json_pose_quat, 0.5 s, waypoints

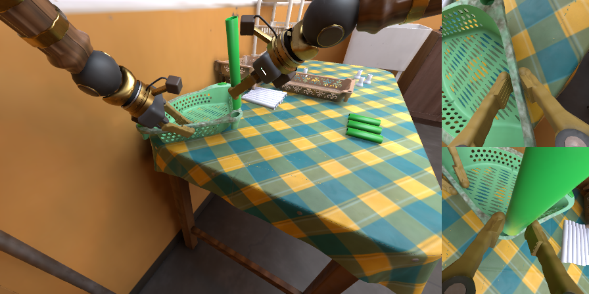R 584 -171 136, 63 39 -67, 64 -75 18, 30. L 576 -35 47, 20 -66 -73, -97 -3 -23, 8. Camera 172 -21 296, 77 -19 -61, -24 -97 0
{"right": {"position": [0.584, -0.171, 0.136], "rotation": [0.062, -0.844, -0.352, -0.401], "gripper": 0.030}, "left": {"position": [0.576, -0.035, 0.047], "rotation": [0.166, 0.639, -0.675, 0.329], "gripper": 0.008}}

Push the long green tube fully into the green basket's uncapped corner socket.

{"right": {"position": [0.584, -0.169, 0.133], "rotation": [0.067, -0.845, -0.343, -0.405], "gripper": 0.000}, "left": {"position": [0.575, -0.034, 0.046], "rotation": [0.172, 0.644, -0.671, 0.325], "gripper": 0.000}}
